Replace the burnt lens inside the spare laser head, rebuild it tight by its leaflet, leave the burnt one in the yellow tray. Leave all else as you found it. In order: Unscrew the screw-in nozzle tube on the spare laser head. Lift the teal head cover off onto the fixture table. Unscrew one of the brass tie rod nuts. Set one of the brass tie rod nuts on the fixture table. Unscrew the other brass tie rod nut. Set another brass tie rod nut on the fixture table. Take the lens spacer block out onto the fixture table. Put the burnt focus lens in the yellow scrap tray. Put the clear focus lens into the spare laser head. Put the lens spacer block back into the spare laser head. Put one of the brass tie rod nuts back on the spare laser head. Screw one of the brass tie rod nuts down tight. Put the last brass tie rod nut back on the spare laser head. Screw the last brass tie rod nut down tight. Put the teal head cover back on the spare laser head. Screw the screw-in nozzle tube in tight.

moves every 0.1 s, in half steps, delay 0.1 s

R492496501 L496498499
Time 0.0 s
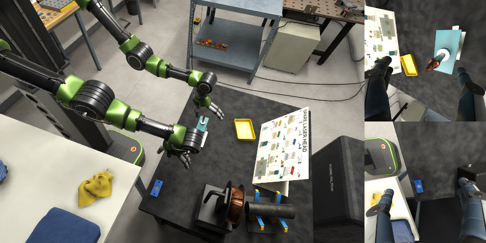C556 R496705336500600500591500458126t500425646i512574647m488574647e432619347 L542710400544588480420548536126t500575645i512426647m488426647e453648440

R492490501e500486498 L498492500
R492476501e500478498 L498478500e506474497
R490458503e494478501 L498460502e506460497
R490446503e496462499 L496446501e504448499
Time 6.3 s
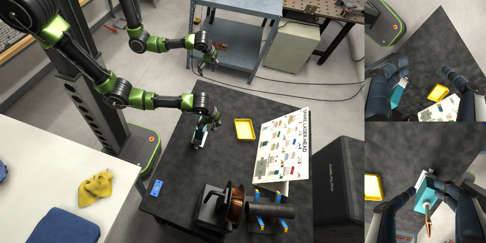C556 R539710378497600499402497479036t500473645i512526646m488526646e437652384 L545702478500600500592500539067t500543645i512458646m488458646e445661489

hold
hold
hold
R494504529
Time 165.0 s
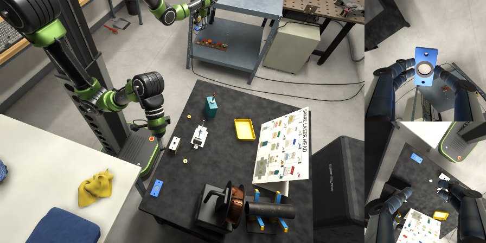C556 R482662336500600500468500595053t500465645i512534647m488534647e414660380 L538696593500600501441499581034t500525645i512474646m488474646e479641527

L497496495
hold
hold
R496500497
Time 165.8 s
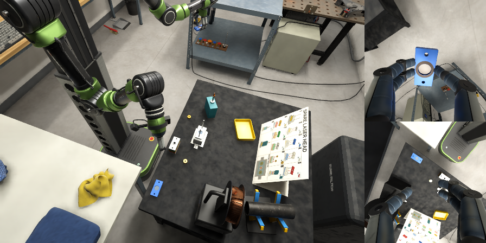C556 R482662336500600500469500595053t500465645i512534647m488534647e414660380 L539696593500600501442499581034t500525645i512474646m488474646e479642527

B498509472
B497514458
B496518446
R498498502 B496520437
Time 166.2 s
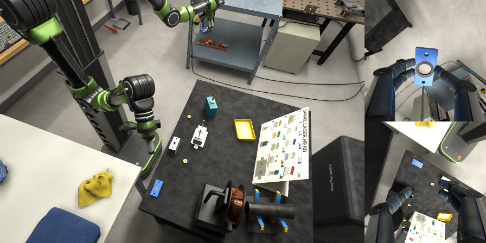C556 R469662331500600500480500598053t500465645i512534647m488534647e407660383 L555696581500600501451499587034t500525645i512474646m488474646e488642522

B496522430
B496524426
B495524425
B496523428
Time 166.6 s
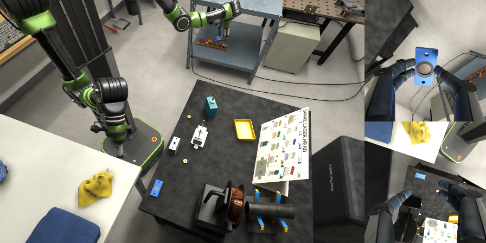C556 R445662328500600500501500600053t500465645i512534647m488534647e395660392 L582696553500600501471499596034t500525645i512474646m488474646e504642510

B496521434
B496518442
B497514454
B498510467
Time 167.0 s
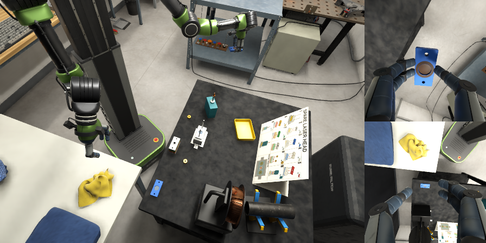C556 R427662329500600500517500599053t500465645i512534647m488534647e388660399 L597696530500600501486499599034t500525645i512474646m488474646e513642501

B499506482
hold
hold
hold
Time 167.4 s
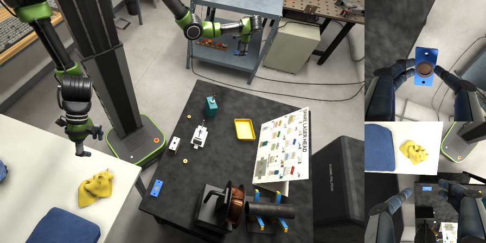C556 R421662329500600500521500598053t500465645i512534647m488534647e385660402 L601696522500600501491499600034t500525645i512474646m488474646e516642496

hold
hold
hold
B500500497
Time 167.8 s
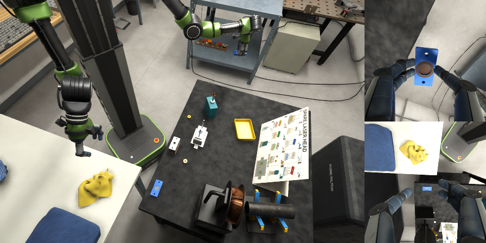C556 R421662329500600500521500598053t500465645i512534647m488534647e385660402 L601696522500600501491499600034t500525645i512474646m488474646e516642496

B502500487
B504501472
B506501457
B508502445
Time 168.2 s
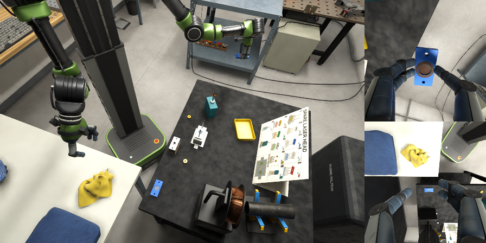C556 R412662328500600500528500596053t500465645i512534647m488534647e381660403 L605696507501600500498500600034t500525645i512474646m488474646e519642486

B509502436
B510502429
B511501426
B511501425
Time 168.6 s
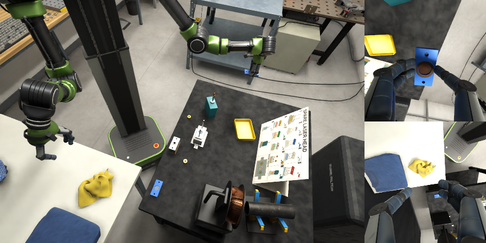C556 R386662325500600500547500588053t500465645i512534647m488534647e371660405 L612696462500600501519499598034t500525645i512474646m488474646e523642460

B510501428
B509501434
B508501443
B506501455
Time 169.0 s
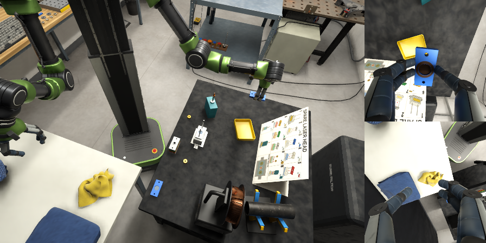C556 R361662328500600500563500577053t500465645i512534647m488534647e362660410 L609696418501600501537499593034t500525645i512474646m488474646e521642434

B504501469
B502501483
hold
hold
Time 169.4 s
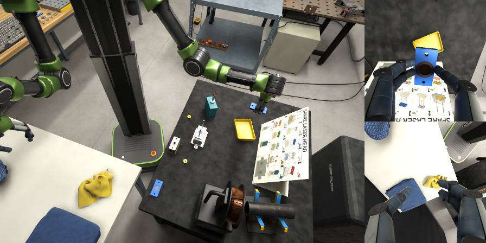C556 R353662331500600500568500573053t500465645i512534647m488534647e359660412 L606696405501600501543499590034t500525645i512474646m488474646e520642426

hold
hold
hold
hold
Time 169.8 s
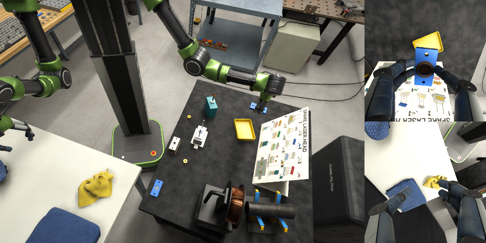C556 R353662331500600500568500573053t500465645i512534647m488534647e359660412 L606696405501600500543499590034t500525645i512474646m488474646e520642426

R498506502e500506498 L498504502e502504498
R497516504e500516498 L497514504e502516498
R497530504e500530498 L497528504e502530498
R497542504e500542498 L497540504e502542498
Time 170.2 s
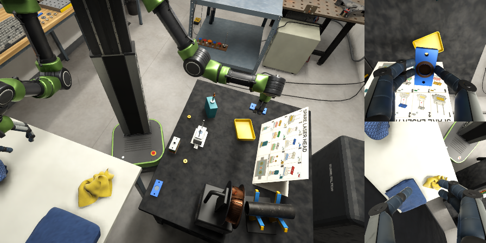C556 R354664331500600500568500573053t500465645i512534647m488534647e359661412 L606698405501600500543499590034t500525645i512474646m488474646e520642426

R498554502e500550502 L498552502e502548498
R498564502e499554506 L498560502e502550498
R498560502e499554504 L498558502e502552498
R498558502e500554502 L498556502e500552498
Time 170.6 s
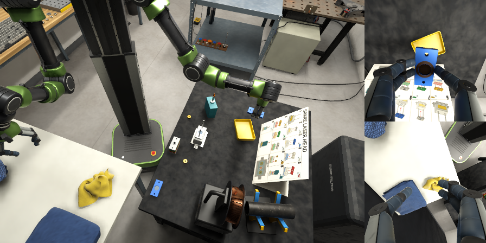C556 R354675331500600500568500573053t500465645i512534647m488534647e359671413 L606709406501600500543499590034t500525645i512474646m488474646e520652426

R498550502e500552498 L498548502e500552498
R498552502e500552498 L498548502e500552498
R496552501e500552498 L498548502e500552498
R496552501e500552498 L496548501e500552498
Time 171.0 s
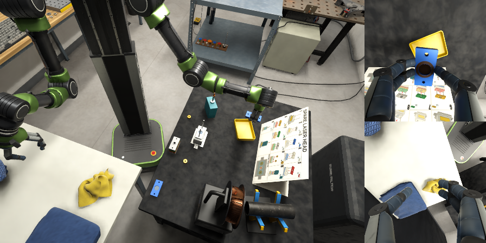C556 R354683331500600500568500573053t500465645i512534647m488534647e359677413 L606716406501600500543499590034t500525645i512474646m488474646e520659426

R496552501e500552498 L498550502e500550498
R498550502e500552498 L498548502e502550498
R497550504e500552498 L498548502e502550498
R497550504e500552498 L498548502e502552498
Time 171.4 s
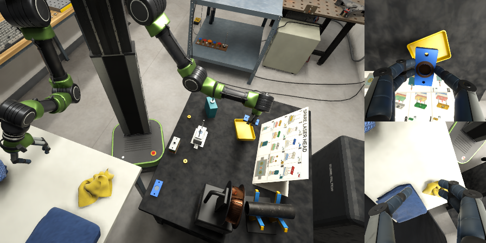C556 R353692331500600500568500573053t500465645i512534647m488534647e359686413 L606725406501600500543499590034t500525645i512474646m488474646e520668426

R498554502e500552498 L498550502e500552498
R498552502e500552498 L498550502e500552498
R498552502e500552498 L498550502e500552498
R498550502e500552498 L498548502e500552498
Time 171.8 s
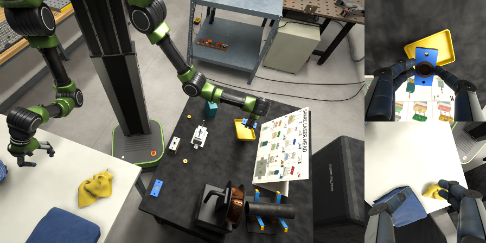C556 R354702331500600500568500573053t500465645i512534647m488534647e359698413 L606736406501600500543499590034t500525645i512474646m488474646e520679426

R498550502e500552498 L498548502e500552498
R498548502e501552496 L498546502e500552498
R498542502e501552492 L498538502e500552498
R498530502e501540490 L498528502e502542498
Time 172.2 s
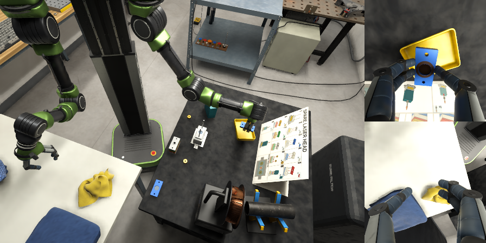C556 R354709331500600500568500573053t500465645i512534647m488534647e359704413 L606743406501600500543499590034t500525645i512474646m488474646e520686426

R498516502
hold
hold
hold
L499518518498498502500
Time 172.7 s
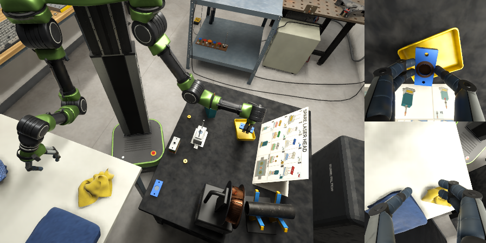C556 R354712331500600500568500573053t500465645i512534647m488534647e360709412 L606746406501600500543499590034t500525645i512474646m488474646e520691426

L501540533495496503500
L501558533495496503500
L501562522
L499554510
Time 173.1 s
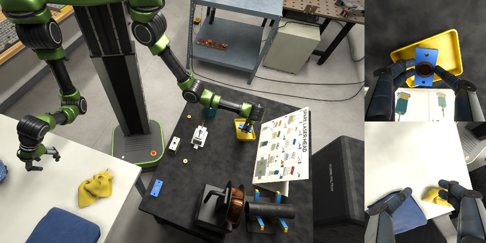C556 R354712331500600500568500573053t500465645i512534647m488534647e360709412 L607751409499600499541502591034t500525645i512474646m488474646e520692428

L497542504
L498524500
hold
hold
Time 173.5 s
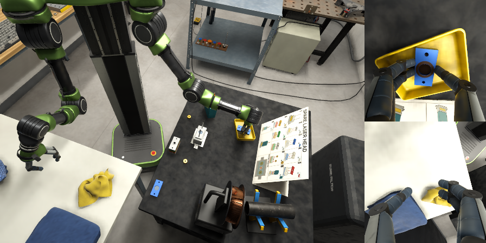C556 R354712331500600500568500573053t500465645i512534647m488534647e360709412 L607759410499600498541502591034t500525645i512474646m488474646e521691428

L498502502498500500500
hold
hold
hold
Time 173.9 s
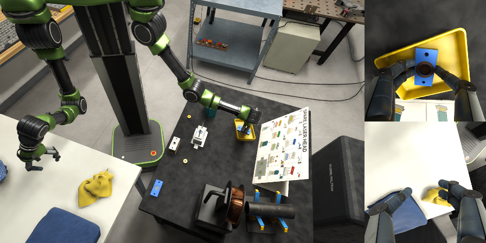C556 R353712331500600500568500573053t500465645i512534647m488534647e360709412 L607759410499600498541502591034t500525645i512474646m488474646e521691428

Lt500490498i500509498m500509498
L498500502t500499500i500501500m500501500
Lt500502500i500499500m500499500
L498494502t500503500i500498500m500498500
L498468502t500504500i500497500m500497500
L498436502t500508501i500494500m500494500
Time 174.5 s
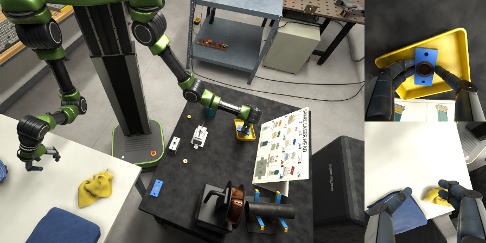C556 R354712331500600500568500573053t500465645i512534647m488534647e360709412 L607759410499600498541502591039t500528645i512471647m488471647e521691428

L498408502
L494396501
L490392497500504500500t500502500
L481394489500508500500
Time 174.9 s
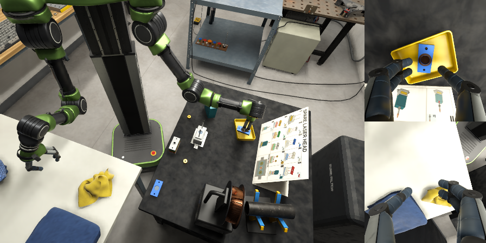C556 R354712331500600500568500573053t500465645i512534647m488534647e360709412 L607745410500600498541502591051t500535646i512466647m488466647e520692429

R498500502 L452414469500516500500
L419438446500526500500
L384464423502536500500
L361482408502542500500
